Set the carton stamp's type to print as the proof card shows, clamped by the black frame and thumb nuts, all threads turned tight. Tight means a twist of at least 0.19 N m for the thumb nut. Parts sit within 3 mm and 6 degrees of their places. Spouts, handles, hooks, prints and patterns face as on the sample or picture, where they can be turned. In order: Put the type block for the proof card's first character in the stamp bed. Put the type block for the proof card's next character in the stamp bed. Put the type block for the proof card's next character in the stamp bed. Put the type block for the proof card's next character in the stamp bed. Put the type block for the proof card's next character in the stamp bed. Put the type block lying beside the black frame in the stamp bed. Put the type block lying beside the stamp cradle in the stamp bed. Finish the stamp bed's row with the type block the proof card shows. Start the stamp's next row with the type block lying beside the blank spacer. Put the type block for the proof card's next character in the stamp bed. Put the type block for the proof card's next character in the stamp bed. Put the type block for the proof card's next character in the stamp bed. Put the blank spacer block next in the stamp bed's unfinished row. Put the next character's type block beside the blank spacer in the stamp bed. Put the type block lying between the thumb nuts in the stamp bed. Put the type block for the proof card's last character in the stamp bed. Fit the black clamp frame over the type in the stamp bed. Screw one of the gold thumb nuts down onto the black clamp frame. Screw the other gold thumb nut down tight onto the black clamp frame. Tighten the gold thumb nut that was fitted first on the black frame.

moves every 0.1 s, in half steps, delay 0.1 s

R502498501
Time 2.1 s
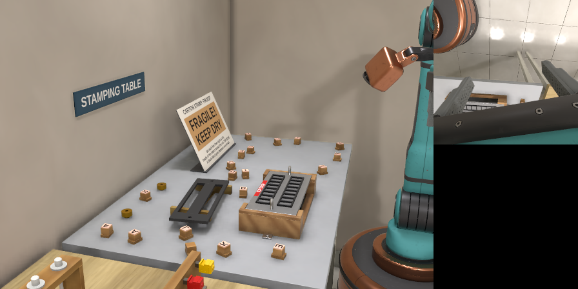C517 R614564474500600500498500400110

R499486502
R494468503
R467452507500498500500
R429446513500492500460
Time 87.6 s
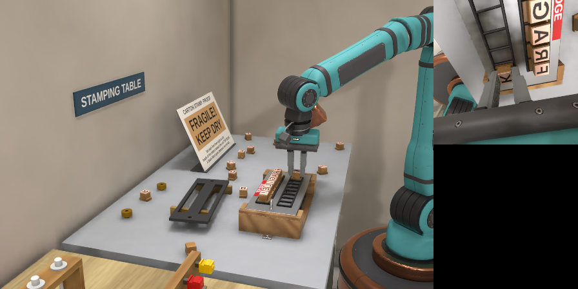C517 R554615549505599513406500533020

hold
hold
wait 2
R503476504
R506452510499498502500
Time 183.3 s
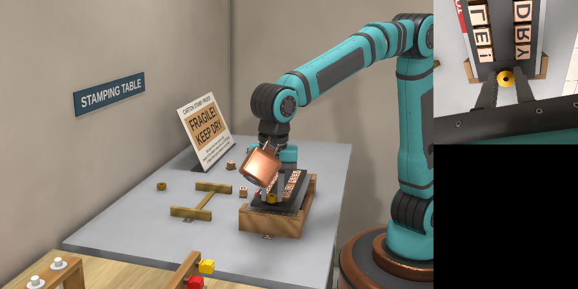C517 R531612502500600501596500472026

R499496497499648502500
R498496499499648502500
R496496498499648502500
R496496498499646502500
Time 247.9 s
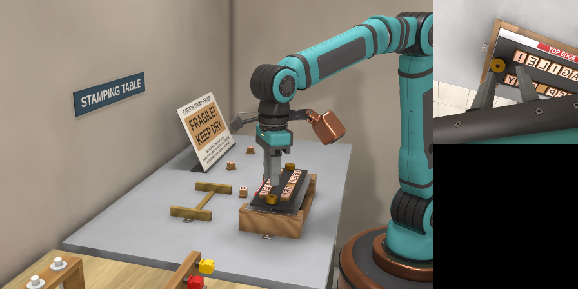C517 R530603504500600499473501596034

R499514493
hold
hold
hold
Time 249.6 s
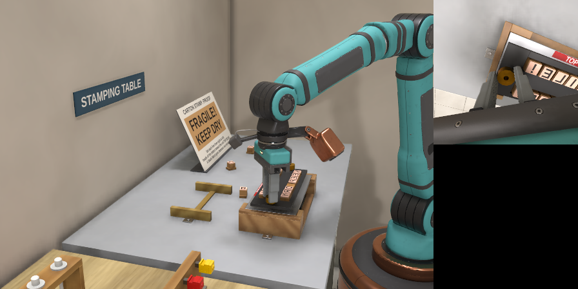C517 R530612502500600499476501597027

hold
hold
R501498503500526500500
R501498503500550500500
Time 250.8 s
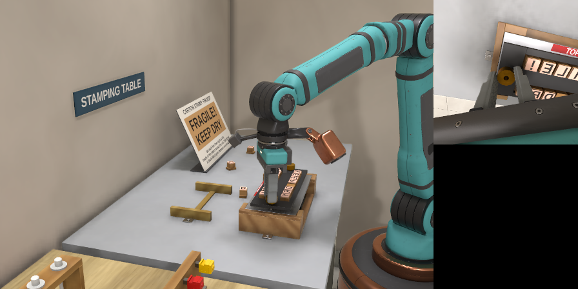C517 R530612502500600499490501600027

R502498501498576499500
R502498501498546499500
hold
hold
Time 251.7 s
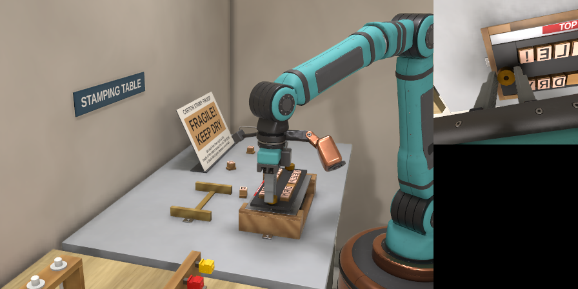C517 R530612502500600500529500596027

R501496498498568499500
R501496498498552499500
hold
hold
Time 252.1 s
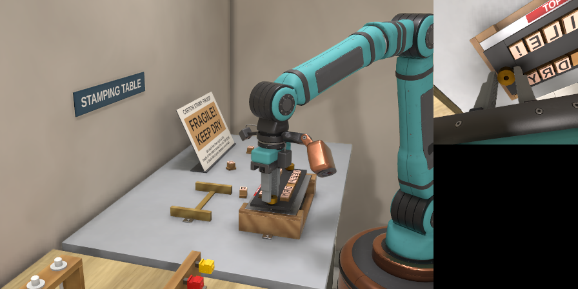C517 R530612502500600500560500580027

hold
hold
hold
R502496496499524502500
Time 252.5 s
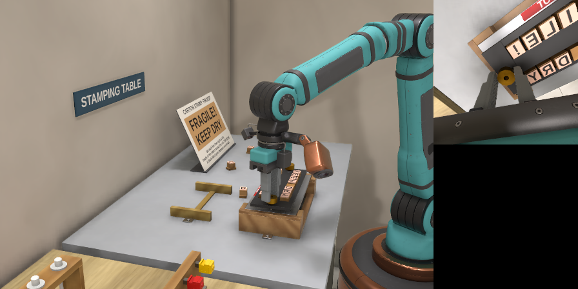C517 R530612502500600500564500577027

R502496496500548500500
R500496496498568499500
R500496496498570499500
R500496496497552501500
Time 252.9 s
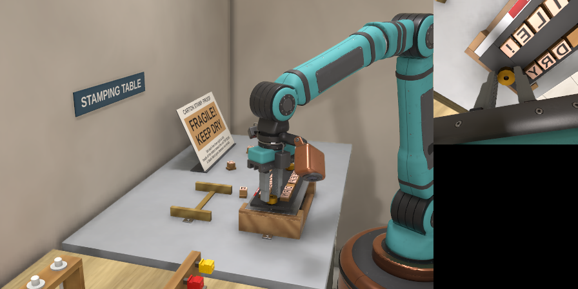C517 R530612502500600500581500558027

hold
R498496495497512501500
hold
hold
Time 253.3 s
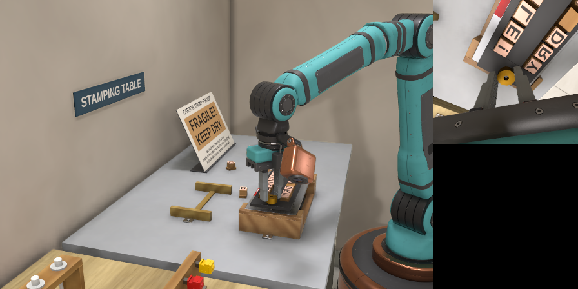C517 R530612503500600500590500544027

hold
R498496495497528501500
R498496495497554501500
R498496495497576501500
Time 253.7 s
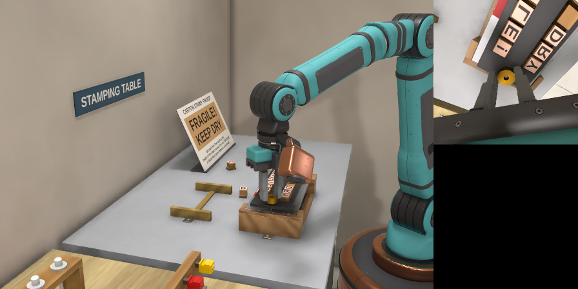C517 R530612503500600501593500537027

R498496495497578501500
R497496494497558501500
hold
R497496494496514503500
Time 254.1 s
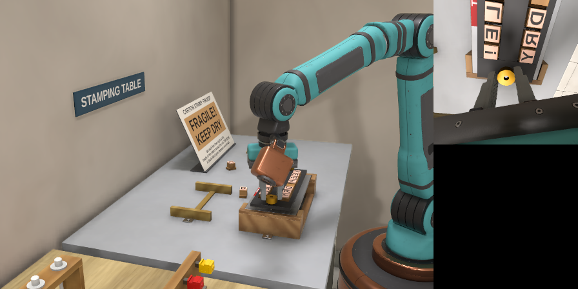C517 R530612503501600501600499500027

hold
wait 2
R502498501500500500500
hold
hold
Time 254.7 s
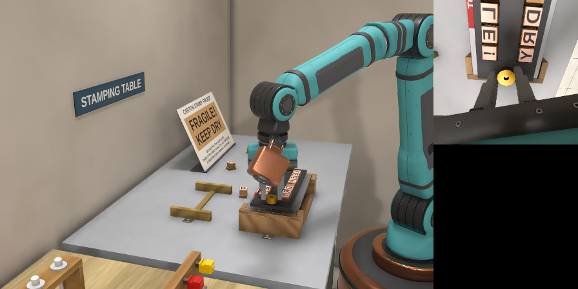C517 R530612503501600501600499497027

hold
R502496501
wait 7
R502496501500500500510
R504496502500500500506
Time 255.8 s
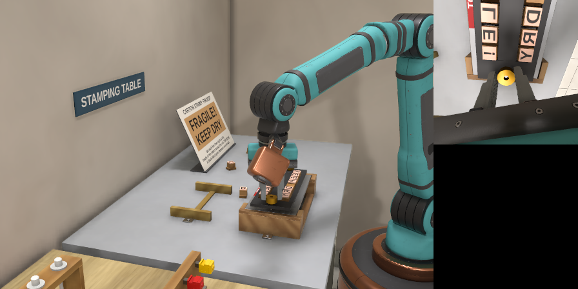C517 R530612503501600501600499497027

hold
R503498504
R501496503
R498480499496500503500
R497456494
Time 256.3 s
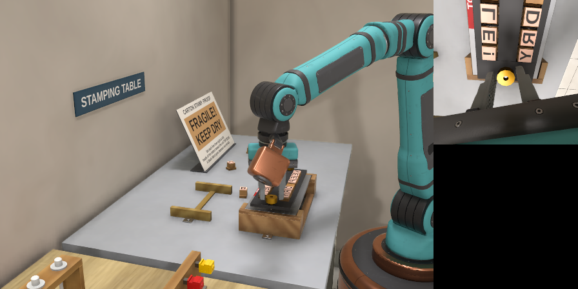C517 R530612503501600501600499497033

R500416496496500503500
R506380497497500501500
R513354498
R523348496497500501500
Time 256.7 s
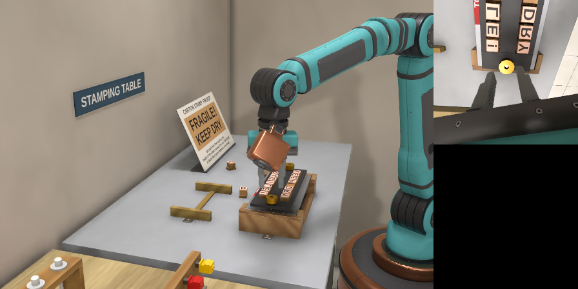C517 R530601502500600500600500497033

R528364495
R534390491
R539436492
R540478490
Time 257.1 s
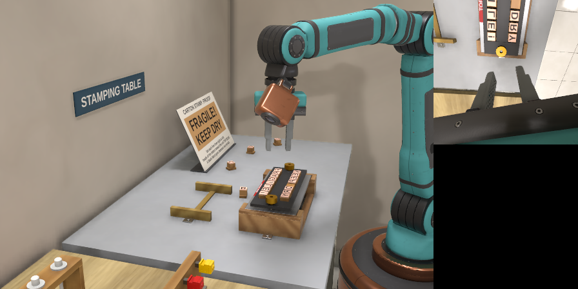C517 R534579501499600498600501497033

R532510492
R519522494
R508518498
R504510500
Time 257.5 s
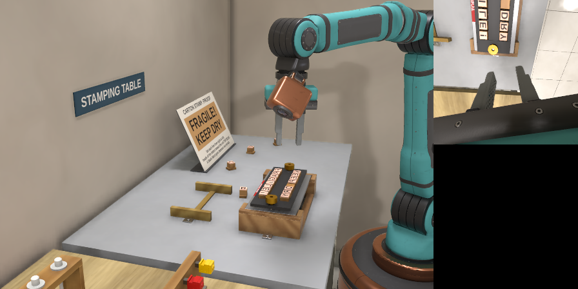C517 R539577499499600499600501497033

hold
hold
hold
R496506503499496502500
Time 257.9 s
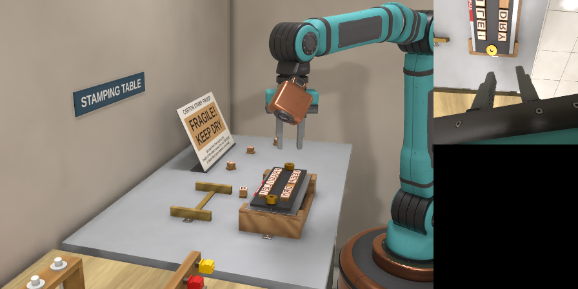C517 R539579499499600499600501497033

R492520502499488502500
R484544505499476502500
R478564506500466500500
R473580508500458500500
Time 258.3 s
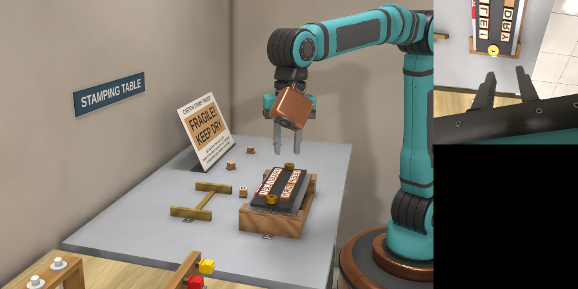C517 R537583499499600498600501505033

R472588510502454501500
R471588511502452501500
R474584511501454503500
R479568509499464502500
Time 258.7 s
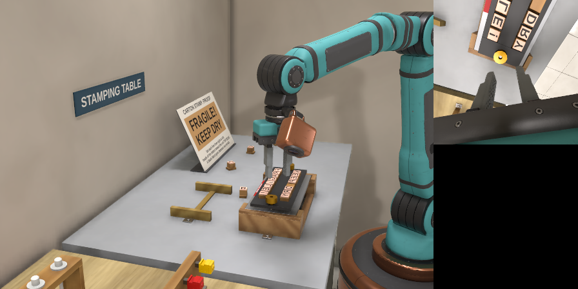C517 R533598500499600499595501530033

R484548507500474500500
R493526505500484500500
hold
hold
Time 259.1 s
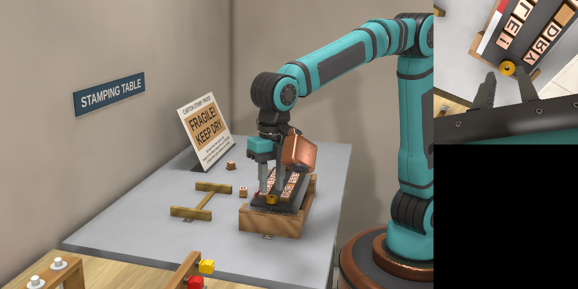C517 R530606501499600499590501544033

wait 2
R502506501
R502516501
R502524501
R501524503
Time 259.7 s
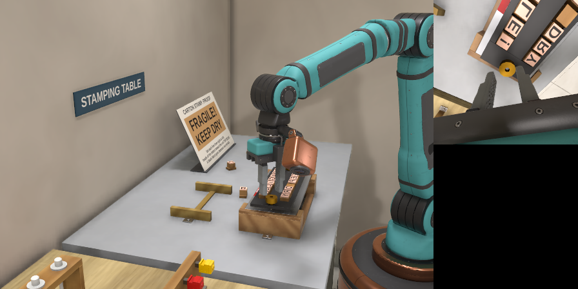C517 R530608501499600499589501545033

R501518503
R503512504
R504512502500500500493
hold
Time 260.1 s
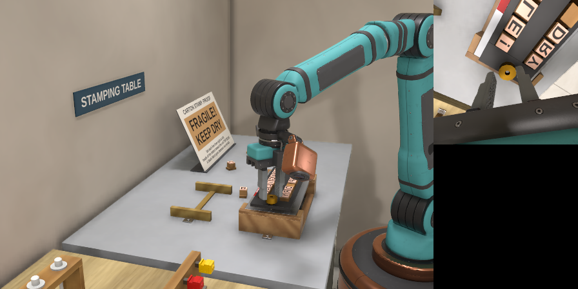C517 R530610501499600498589502545033

hold
R499512502500500500493
hold
hold
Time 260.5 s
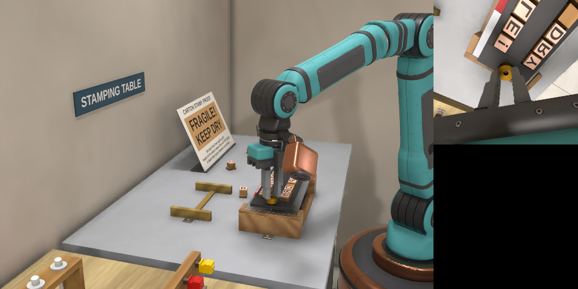C517 R530610501499600499589501545019

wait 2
R499502502
R499492502498500504522
R499490502
hold
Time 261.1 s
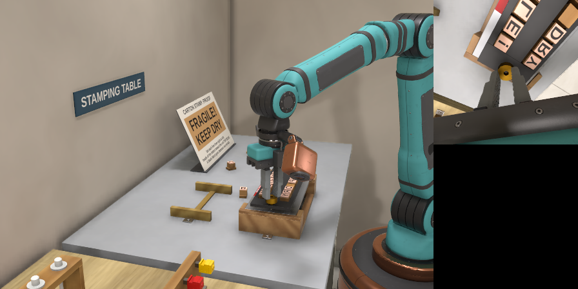C517 R530610501500600499589500545028

hold
hold
hold
hold
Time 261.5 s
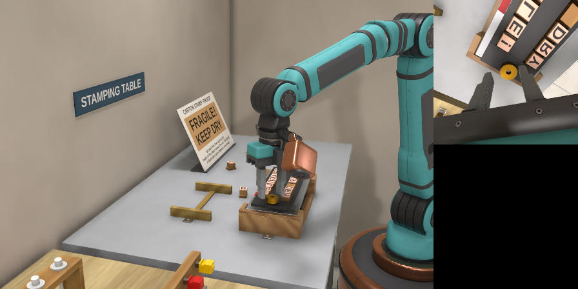C517 R530609501499600498589502545042

R502498501
R502502501
R502506501
R502510501
R502510501
R502508501
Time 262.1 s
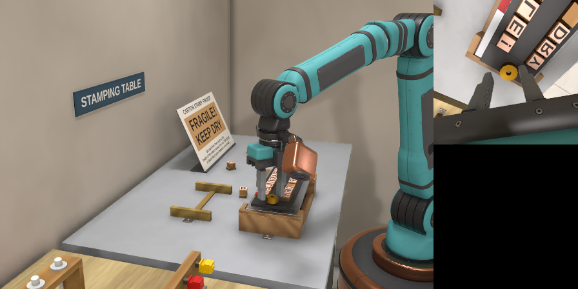C517 R530610501499600498589502545042

R502504501
hold
hold
hold
